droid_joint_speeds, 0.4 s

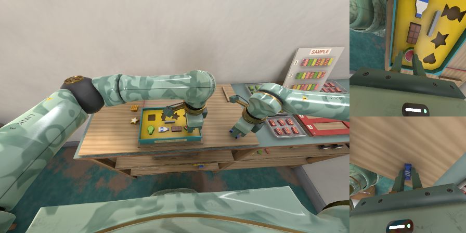R joints 89 69 -100 131 -134 93 -4, 363 -282 35, 0 0 -100, 65 -76 0, 19. L joints 86 -1 -88 95 115 -114 43, 386 -82 74, 0 0 -100, 100 -1 0, 25. Torso joints 284. Base. Camera 159 -5 487, 56 -4 -83, -7 -100 0

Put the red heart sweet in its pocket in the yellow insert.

[0.23, -0.42, 0.22, -0.01, 0.17, 0.40, 0.36, 0.87, 0.13, 0.27, 0.07, 0.05, 0.16, -0.03, 0.20, 0.77, 0.003, 0.000, 0.000, 0.000]
